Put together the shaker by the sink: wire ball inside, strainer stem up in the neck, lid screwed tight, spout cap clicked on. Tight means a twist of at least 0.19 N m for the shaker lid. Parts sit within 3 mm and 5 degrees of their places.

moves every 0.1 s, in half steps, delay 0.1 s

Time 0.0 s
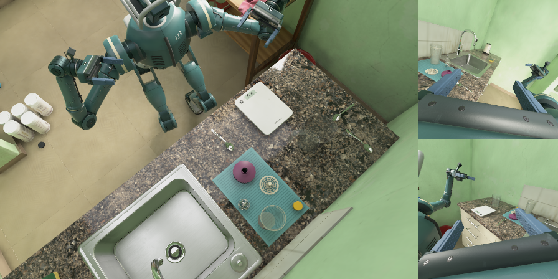C571 R406721392599507493496467406110e344789375 L528712420444507418418486555110e557780486

hold
R500496500 L500496500
R500486500e500484500 L500484500e500484500
R500470500e502470500 L500470500e500470500
R500456500e500458500 L500458500e500458500
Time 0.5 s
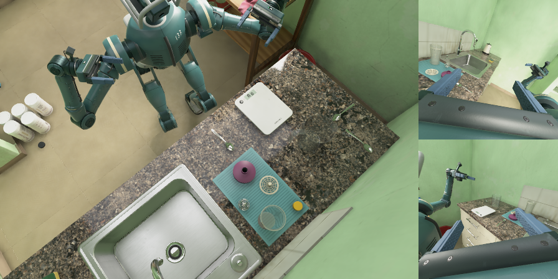C571 R406718392599507493496467406110e344785375 L528709420444507418418485555110e557777486

R500448500e494448501 L500448500e501450498
R500450500e494448501 L500448500e501448498
R500452500e498452500 L500452500e501454498
R500456500e502458500 L500458500e500458500
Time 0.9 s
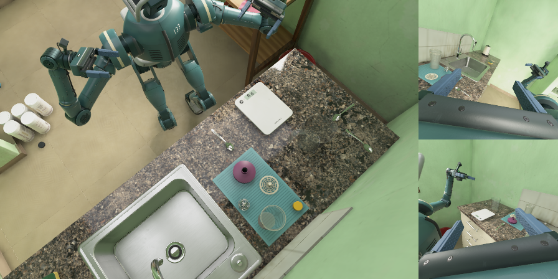C571 R406707392599507493496467406110e343774375 L528698420444507418418486555110e558766485

R500456500e502458500 L500458500e500458502
R500458500e500458500 L500458500e500458502
R500460500e500460500 L500458500e500458500
R500460500e500458500 L500458500e500458500
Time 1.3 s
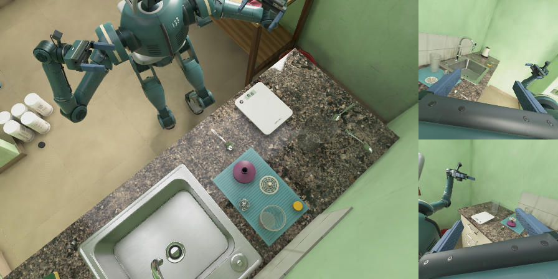C571 R406699392599507493496467406110e343767375 L528690420444507418418486555110e558759485

R500460500e500460500 L500460500e500460500
R500468500e506468500 L500468500e499468502
R500484500e510484499 L500484500e497482505
R500496500
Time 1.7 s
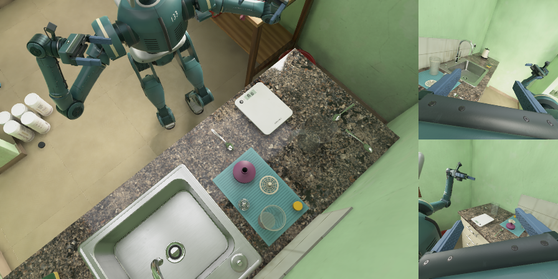C571 R406691392599507493496467406110e343759375 L528682420444507418418486555110e557751486

hold
L500498500
hold
hold
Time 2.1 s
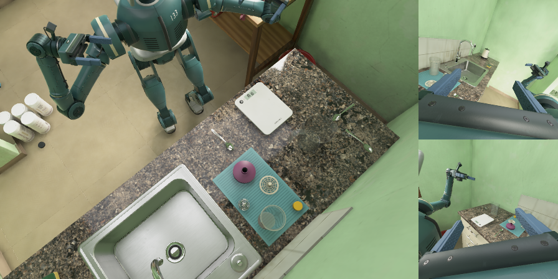C571 R406691392600507493496467406110e344759375 L528682420444507418418486555110e557750486

B502498502
B507493507
B514486515
B521480522
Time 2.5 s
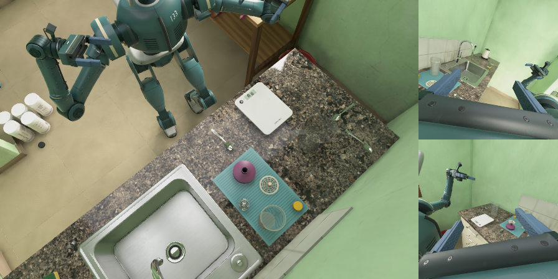C571 R407691388600507495498467406110e345759369 L528682419445507417417486553110e556750485

B527475528
B531471532
B534468536
B535467537
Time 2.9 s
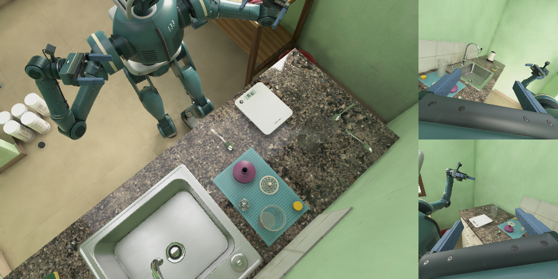C571 R411691372600507503505467406110e350759352 L529682413452507412413486547110e552750482

B535467537
B533469534
B530472531
B525477526
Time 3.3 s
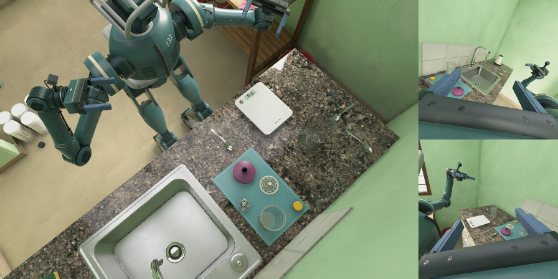C571 R418691351599507514515467407110e359759325 L531682404462507408408486537110e547750475

B519482520
B512488513
B505495506
hold
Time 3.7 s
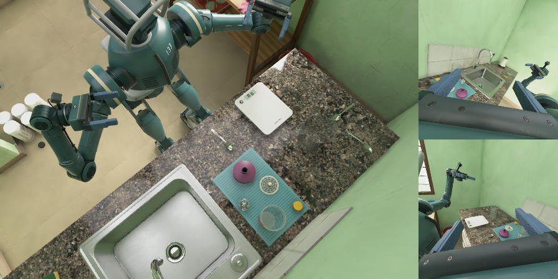C571 R422691341598507519521467408110e367759308 L532682400467507406406485532110e544750471

hold
hold
hold
hold
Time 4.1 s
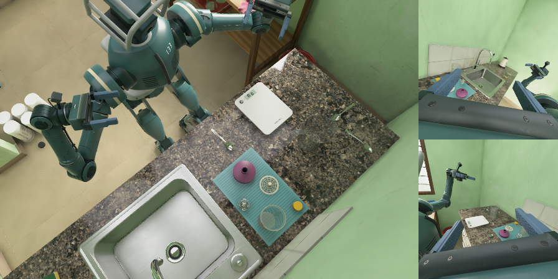C571 R422691341598507519520467408110e366759309 L532682400467507406406486532110e544750471

hold
R511502493500502500500
R525506483502504501500
R546512470504506501500
R562516460504508501500
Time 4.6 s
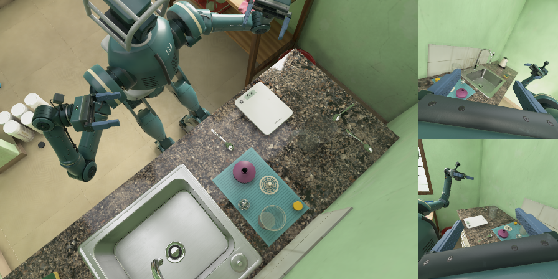C571 R426692339598508517519468407110e367760309 L532682400467507406406486532110e544750471

R576520450505512503500
R585522444507514502500
R588524441507514502500e520512499
R588524441507514502500e528508497
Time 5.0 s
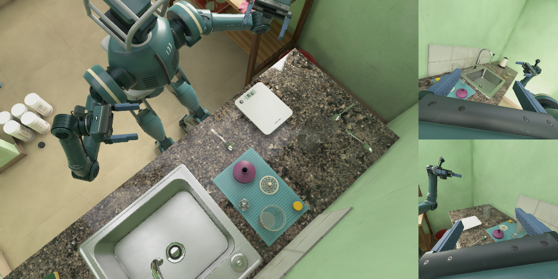C571 R443697328599509509512472405110e370763309 L532682400467507406406486532110e544750471

R590524440507514502500e530504497
R588522441507514502500e534502496
R588522441509514502500e540500494
R588524441509514502500e546500495
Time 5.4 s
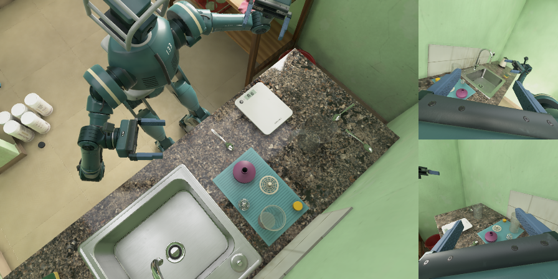C571 R460701317599511502504476403110e375764309 L532682400467507406406486532110e544750471

R588524441507514502500e555500497
R588522441507514502500
R588522441507514502500
R588524441507514502500
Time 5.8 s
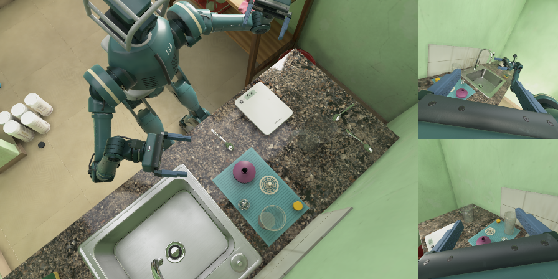C571 R481707303599514492494482402110e389764308 L532682400467507406406486532110e544750471

R588524439507514502500
R588522439507516502500
R588522441507516502500
R589522443509514502500
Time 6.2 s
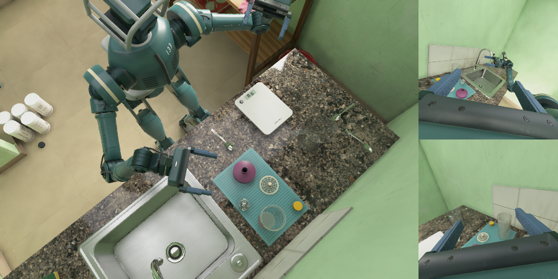C571 R500712291597517482484487402110e402762309 L532682400467507406406486532110e544750471

R586524441509514502500
R584526442507514502500
R578532447507514502500
R569542456507514502500
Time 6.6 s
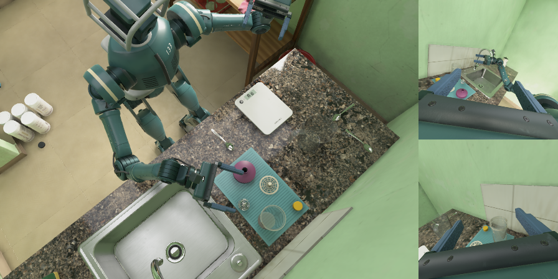C571 R519718279595520474475492403110e416757312 L532682400467507406406486532110e544750471

R555556464507514502500
R542568471507514502500
R535576477509514502500e526524522
R532578482507514502500e525528525
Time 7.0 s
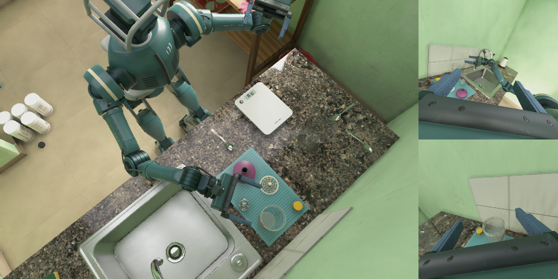C571 R529729272592523467467495406110e421758314 L532682400467507406406486532110e544750471

R529574482507514502500
R523564484505512503500
R518548489504508501500
R511530493502504501500
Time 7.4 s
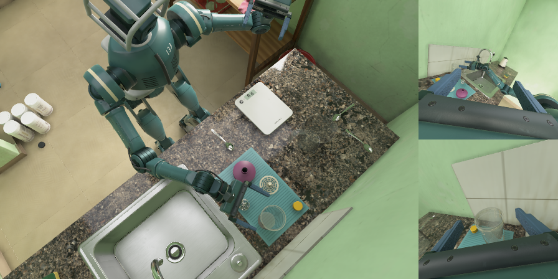C571 R535744268588527460459499409110e426763319 L532682400467507406406486532110e544750471

R505514497
R501504498500502500500
R500500500
hold
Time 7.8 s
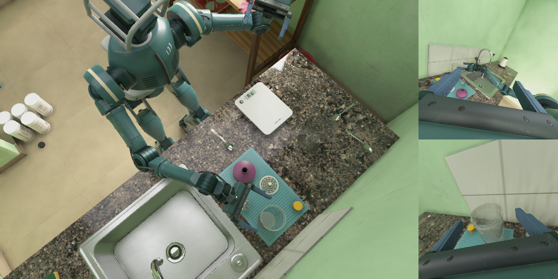C571 R537748268587527458457500410110e427763320 L532682400467507406406486532110e544750471

hold
R504508499
R508518498
R516532498
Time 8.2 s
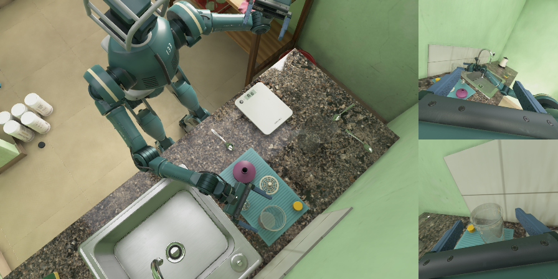C571 R537750267586527458456500410110e427764320 L532682400467507406406486532110e544750471

R524542496
R530548495
R531546490
R528538489
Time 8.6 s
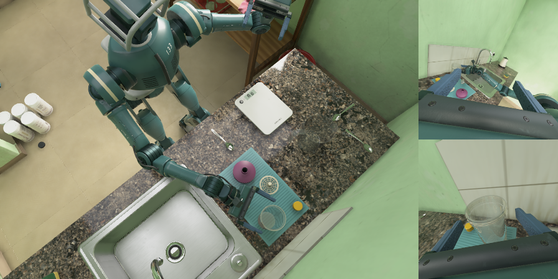C571 R543760266587527458456500410110e432763323 L532682400467507406406486532110e544750471

R524530488
R518520491
R511512495
R505504497
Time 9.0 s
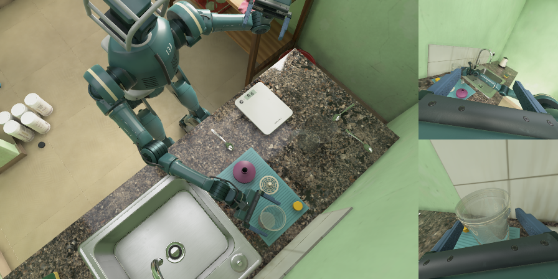C571 R548764264587527458456500410110e436760325 L532682400467507406406486532110e544750471

hold
hold
R500502502502500500460
R500502502502500500460
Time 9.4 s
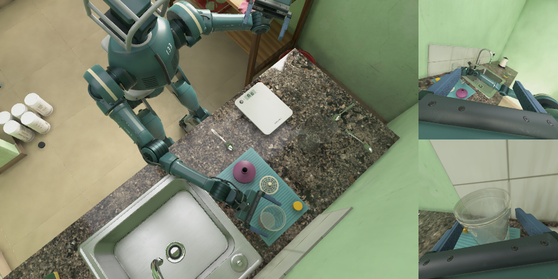C571 R548765264587527458456500410110e436759325 L532682400467507406406486532110e544750471

R500500500500500500460
R500500500500500500464
hold
hold
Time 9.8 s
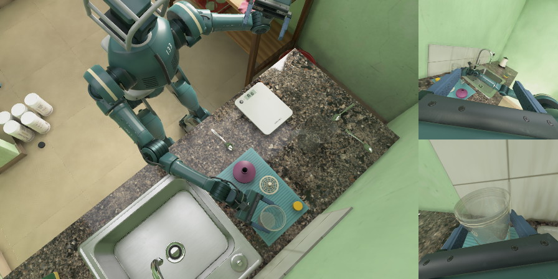C571 R548765264587527458456501410079e436759325 L532682400467507406406486532110e544750471

hold
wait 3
R500488502
R503474503
R509454512
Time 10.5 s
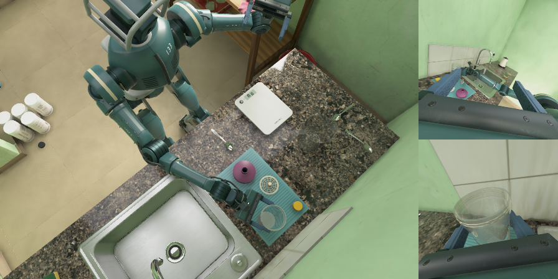C571 R548763264586528458456501410078e436758325 L532682400467507406406485532110e544750471

R515442525
R524446539
R529458548
R528474545
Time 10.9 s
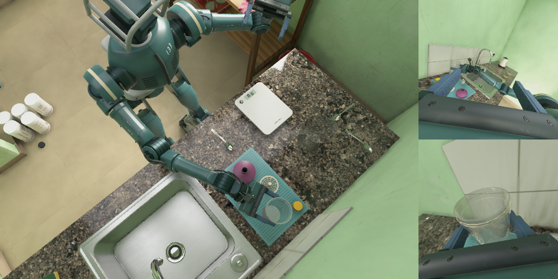C571 R552753271587528458456501410078e438756326 L532682400467507406406486532110e544750471

R521486534
R510494516
hold
R500500500
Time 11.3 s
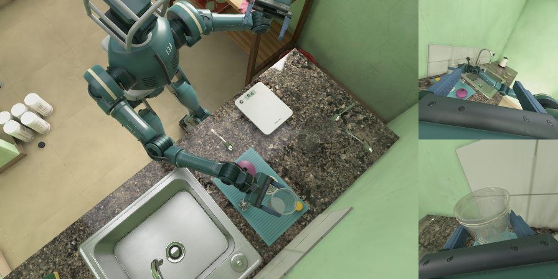C571 R555750276587527458456501410078e441755329 L532682400467507406406486532110e544750471

hold
B500501499
B499502492
B499506479
B499510463
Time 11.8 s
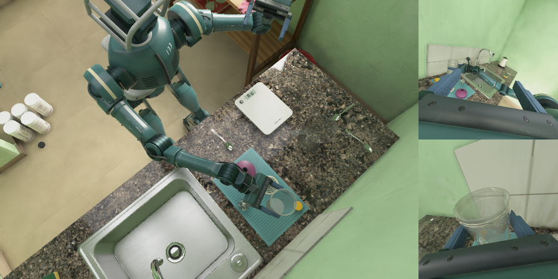C571 R552750274585527456454501411078e439755329 L532682398464507407407486535110e545750469

B498514450
B498516439
B498518432
B498519428
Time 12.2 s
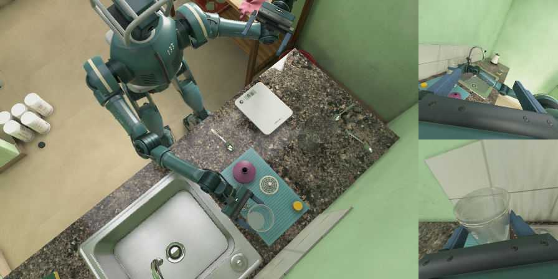C571 R527750258576527442439501421078e426755332 L529682384449507414415486550110e555750451

B498519428
B498519430
B498517437
B498514447
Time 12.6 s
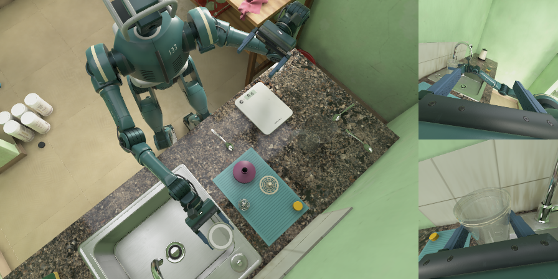C571 R495750245563527427424501435078e411755339 L523682368432507427427485567110e562750429

B499510460
B499507474
hold
hold
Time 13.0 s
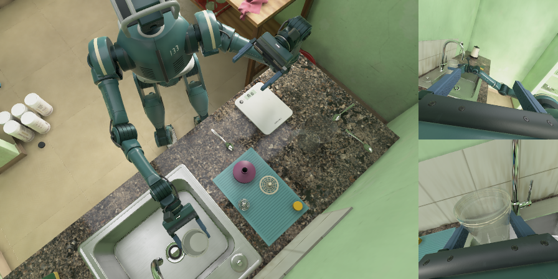C571 R481750242556528422419501441078e406755342 L520682362426507433433485573110e563750420

hold
hold
hold
hold
R499500513500498500500 L500512492502498500466
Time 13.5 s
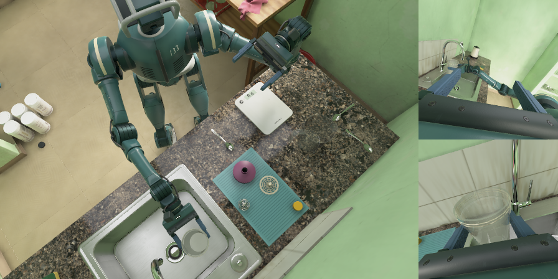C571 R482750242557528422419501441078e406755342 L520682362426507433433486572110e563750419

R499502529500494500500 L499526478505494497500
R499506552500490500500 L498546461509488494500
R497506571500486500500 L499564447511482493500
R498508589500480500500 L500580434513480493500
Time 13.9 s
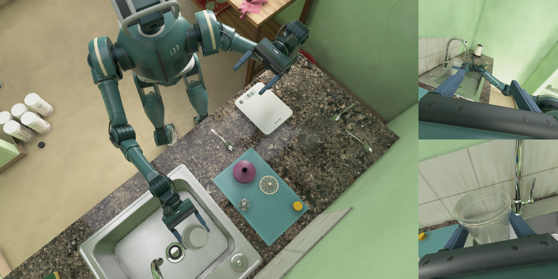C571 R481751248560528425421501438078e401761343 L520688358430511430429485569091e563752421

R499510601500478500500 L498588428514478490500
R498510608500478500500 L498590426516476490500
R499510610500478500500 L498590428516476490500
R499510610500476500500 L500590428516476492500e491518488
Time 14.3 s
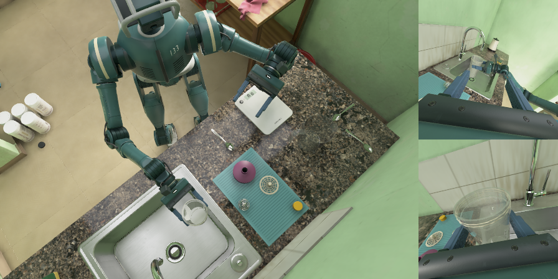C571 R480753272571527435432501426078e388776348 L519708341445525420417483553076e563757423

R498510608500476500500 L500592426516476492500
R498510608498476500500 L498590426516478490500
R498510608498478500500 L498588428516478490500
R498510608500478502500 L501588430516476490500
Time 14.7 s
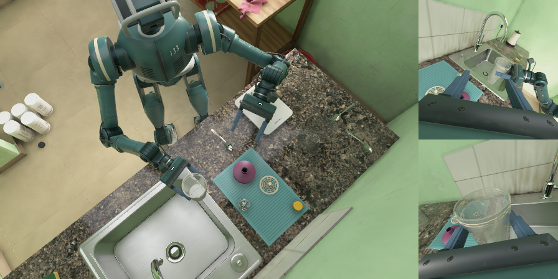C571 R480755295581527448446500416078e379784352 L519728325461538416408484536076e560761418

R498510608500476502500 L500588428516476490500
R498508598500478500500 L498588428516476490500
R497508585500482500500 L499588430516476490500
R499506562500486500500 L501588432514476490500
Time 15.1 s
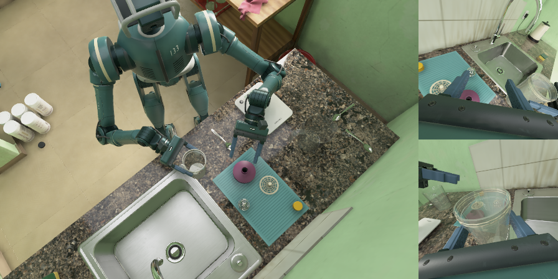C571 R479757317588527461459500409078e373788357 L519747310478551417402487518076e554764409

R500504539500492500500 L503586431514476490500
R501502518 L504584435516476490500
R500500506500498500500 L506580441516476490500
L510574450514478490500
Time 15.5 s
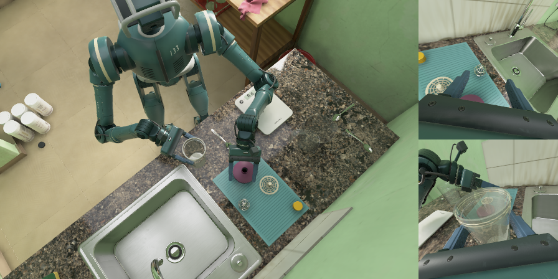C571 R479757324590527465464500407078e372789358 L519764297494560420400493502076e547767401

L510562458513480493500
L509544471509484494500
L506528482505490497500
L504514491
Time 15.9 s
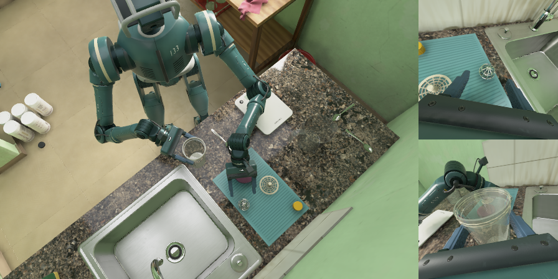C571 R478757324590527465464500407078e372789358 L521778288509567426401499488076e540768394

hold
hold
hold
L499506496502500500500
L499514490502500500483
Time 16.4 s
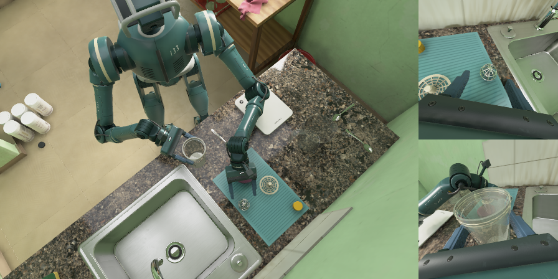C571 R478757324590527465464500407078e372789358 L521780287510567427401500486076e539768393

L499524480
L499530473
L501530471
L503528472500500498500
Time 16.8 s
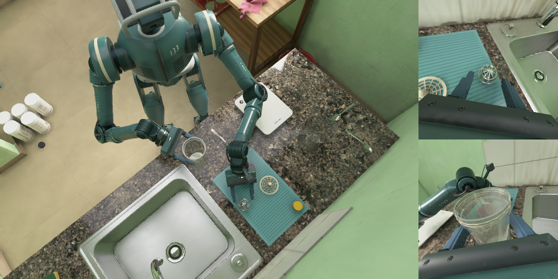C571 R478757324590527465464500407078e372789358 L521785282510568428401500486059e535768390

L503520479
L502512485
hold
hold
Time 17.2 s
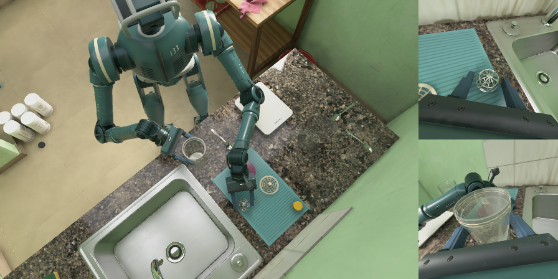C571 R479757324590527465464500407078e372789358 L522789278511568427401500486059e533768388

hold
L502502500500500500479
hold
hold
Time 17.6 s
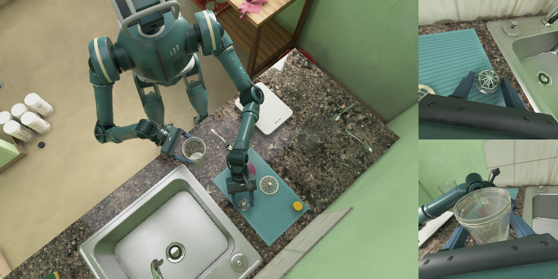C571 R479757324590527465464500407078e372789358 L522789278511568427401501486052e533768388

hold
hold
hold
hold
L500500500500500500490
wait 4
L499486504
L498472507
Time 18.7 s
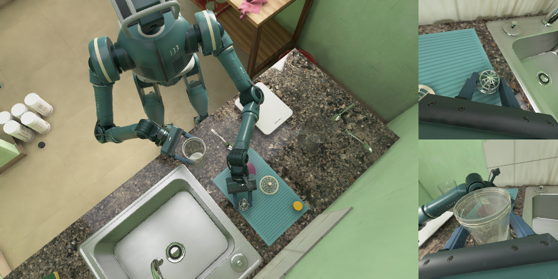C571 R478757324590527465464500407078e372789358 L522789278511568427401501486044e533768388

L497450513500502500500
L491436523500506500500
R500500500497500505500 L483428539502514501500
R500500500492500510500 L475434556502522501500
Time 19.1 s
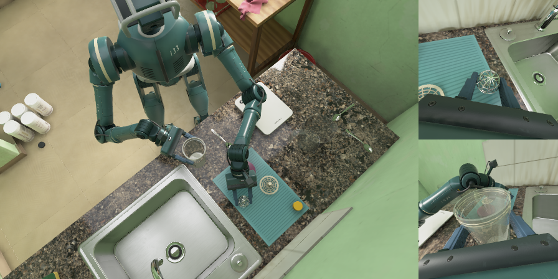C571 R479757324590528465464499407078e372789357 L521778282508568427401501489044e537764389

R500500500486500518500 L466444570502530500500
R500502500480500528500 L459452583504538499500
R500502498475500533500 L455456590504542499500e537500540
R498502499474500535500 L455458592504542501500
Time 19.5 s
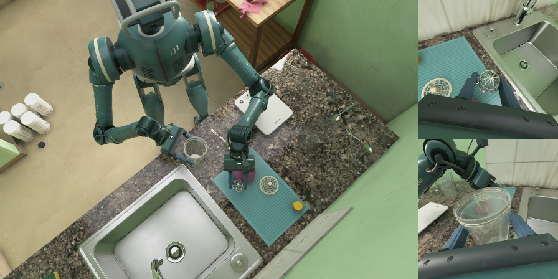C571 R479758324585537462466482408078e373783352 L513765298492569428401501513044e546763397

R498502499474502537500 L455458590504542501500
R498500500472502538500 L455458592504544501500
R498500499472500538500 L453458592504544499500
R498500499472500536500 L453458592504542499500
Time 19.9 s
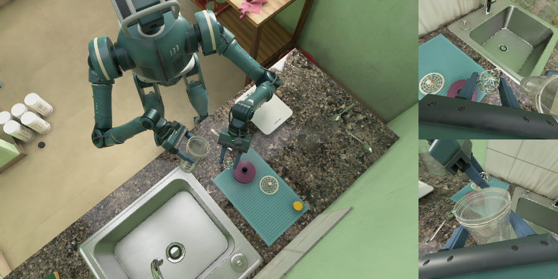C571 R478758324572550452474455414078e378773346 L504756317470570435409501543044e552761404

R498500499475500533500 L453458584504542501500
R498498499479500530500 L454462569504542501500
R500498498483500523500 L454470547504540499500
R500500500489500513500 L456478523502536500500
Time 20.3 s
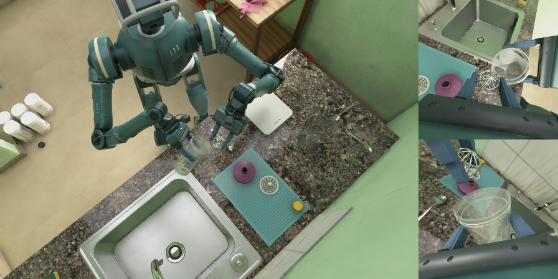C571 R478758324559556442487436424078e382766342 L494747334453571448426501568044e553758404

R500500500496500507500 L466488504502526501500
L478496495502516501500
L490498494
hold
